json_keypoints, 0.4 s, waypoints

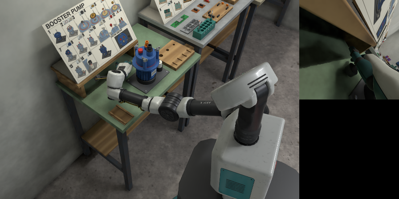R 674 -404 780, -5 -36 -93, 35 -88 32, 0, tips 55 104 74, 22 116 120, 4 117 124, -14 119 118, -34 109 99. Base. Camera 96 511 1898, 27 -57 -77, -90 -43 0
{"arm": {"points": [680.5, -361.2, 891.7, 670.8, -395.2, 776.6, 677.8, -412.8, 783.0], "thumb": [55.5, 104.4, 73.6], "index": [22.5, 115.6, 119.9], "middle": [3.9, 116.9, 123.9], "ring": [-14.1, 118.6, 117.9], "little": [-34.3, 109.3, 98.8]}, "base": [0.0, 0.0, 0.000]}

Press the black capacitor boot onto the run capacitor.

{"arm": {"points": [681.0, -361.7, 884.3, 671.5, -395.7, 769.2, 678.6, -413.7, 775.7], "thumb": [55.4, 104.4, 73.6], "index": [22.9, 117.7, 119.4], "middle": [3.8, 117.2, 124.1], "little": [-34.4, 109.7, 98.6]}}
